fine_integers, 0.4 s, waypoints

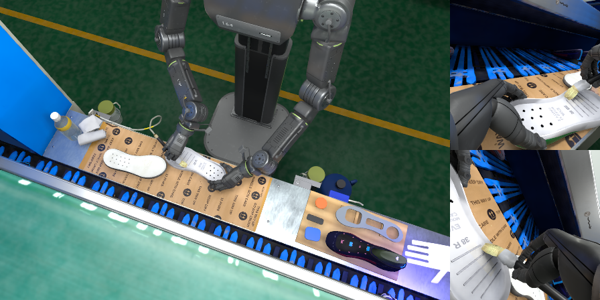R 448 -167 70, 21 -39 -90, 98 4 21, 9, tips 14 25 105, 17 48 105, 2 45 105, -10 42 102, -23 42 92. L 449 3 26, -14 -75 -65, -98 18 -1, 68, tips 14 1 105, 18 -79 106, 4 -80 106, -11 -80 102, -23 -79 90. Base. Camera 781 188 1252, -33 -14 -93, -34 94 -2
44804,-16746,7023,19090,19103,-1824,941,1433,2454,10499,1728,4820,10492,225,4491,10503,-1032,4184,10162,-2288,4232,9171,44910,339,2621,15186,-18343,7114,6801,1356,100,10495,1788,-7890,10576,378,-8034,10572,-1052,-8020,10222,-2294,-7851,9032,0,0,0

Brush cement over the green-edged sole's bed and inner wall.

43991,-13092,6739,20013,18429,-1389,0,1012,4911,9563,1681,3613,9994,338,3820,10165,-989,3942,10049,-2221,4247,9096,44922,298,2539,15189,-18296,7087,5189,1359,-1509,10497,1787,-7158,10668,377,-7667,10582,-952,-7823,10220,-2695,-7751,9032,4,3,1
